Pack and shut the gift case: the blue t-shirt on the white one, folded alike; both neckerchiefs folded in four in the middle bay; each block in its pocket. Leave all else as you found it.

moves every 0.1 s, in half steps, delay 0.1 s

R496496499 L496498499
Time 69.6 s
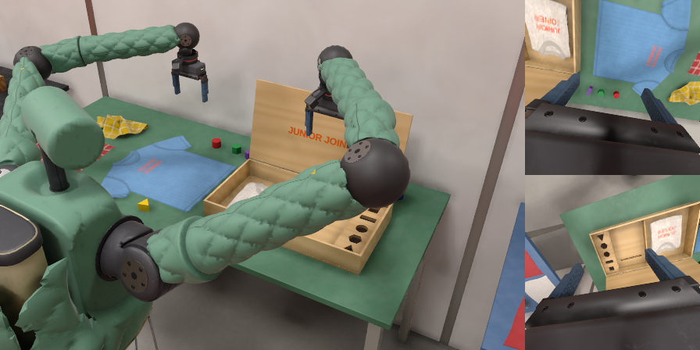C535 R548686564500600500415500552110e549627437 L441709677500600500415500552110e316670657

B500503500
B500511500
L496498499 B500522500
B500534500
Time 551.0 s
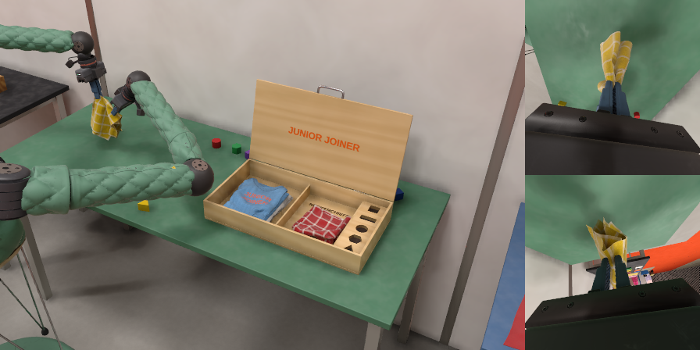C535 R358747722441574533451500413011e449738596 L342735730515599492549500587003e208672725

hold
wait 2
L499494497502500504500
R499498497502500501500 L498494499504500508500
R499498497502500504500 L499494497507500512500
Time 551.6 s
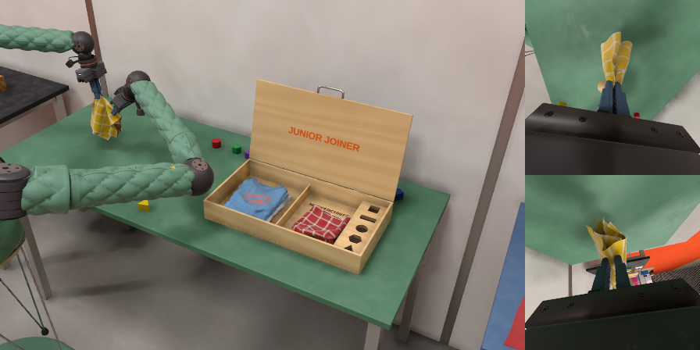C535 R357747722441573534451500413011e449739596 L342735731511599494549500587003e209671725

R499498497502500504500 L499494497509500516500
R501498498504500505500 L498492499511500517500
R498498499504500505500 L498492499512500518500
R497498498504500505500 L498492499511500519500e550476497
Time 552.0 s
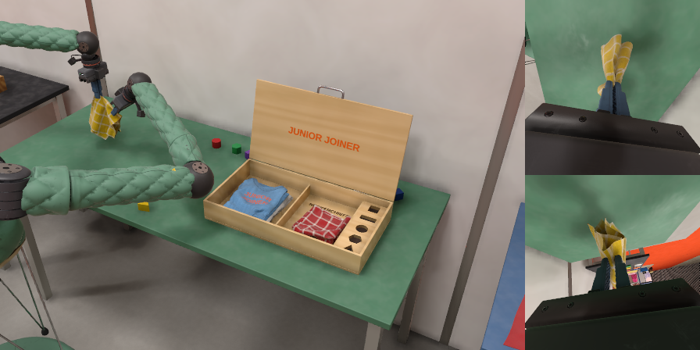C535 R357747722438570535451500413011e449741595 L342735731500600500549500587003e216666724

R497498498502500504500 L499494497509500518500e551476495
R498500499504500505500 L498494499511500519500
R497500501504500505500 L498492499511500519500
R497500501503500507500 L498494499512500518500
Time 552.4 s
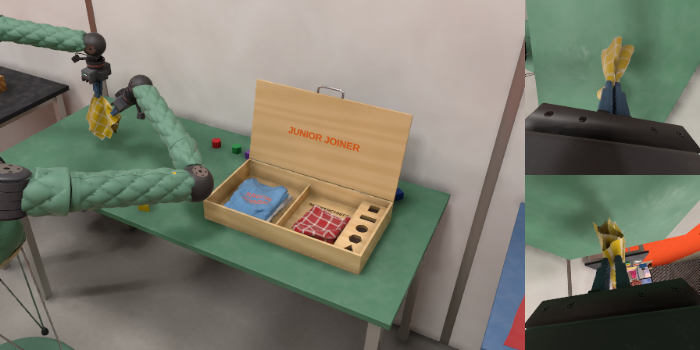C535 R357748722436567537451500413011e449744594 L342734731486599508549500587003e224660723

R496500499504500508500 L497494498512500518500
R496500499504500508500 L497494498511500519500
R496498499504500508500 L499494497511500519500
R496500499504500508500e493518500 L498494499509500518500
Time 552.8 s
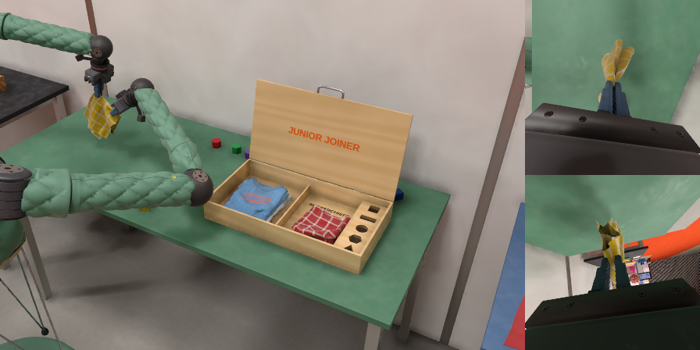C535 R356748723432562539451500413011e448747593 L341733731471594517549500587003e232656721

R494502501504500508500 L497494498509500518500
R494500501506500506500 L497494498511500519500
R493500500506500506500 L498494499512500518500e554488490
R494500501504500508500 L498494499512500518500
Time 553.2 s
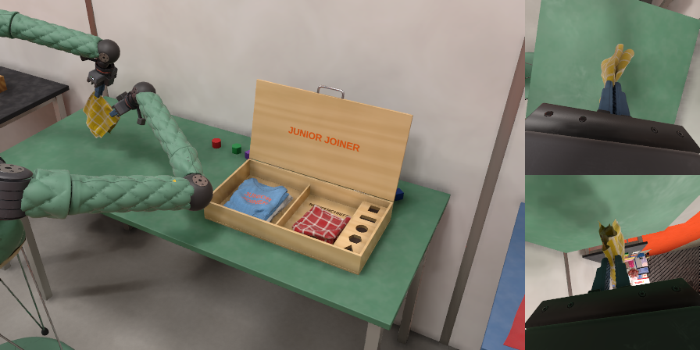C535 R355749723429557541451500413011e448750592 L341733731460589522549500587003e240652719

R494500501504500508500 L497492498511502519500
R493500503504500508500 L497496498511502519500
R492500502504500508500 L497494501509500518500
R492500502504500508500 L498494499511500517500
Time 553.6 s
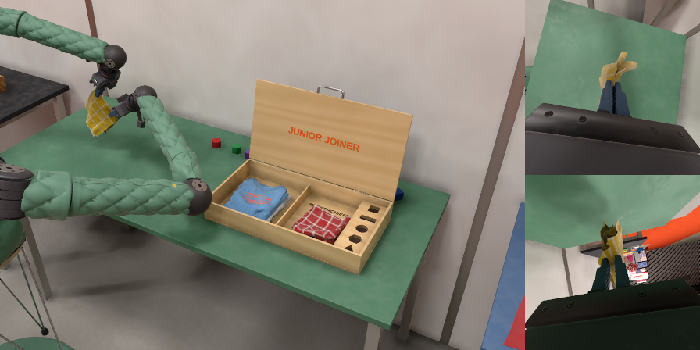C535 R354750724425551542451500413011e447755591 L341732731447579530550500587003e248649717

R493498500503500507500 L498494499510500514500
R496498499502500504500 L497494498508500510500
R496498499502500504500 L496496499504500508500
hold
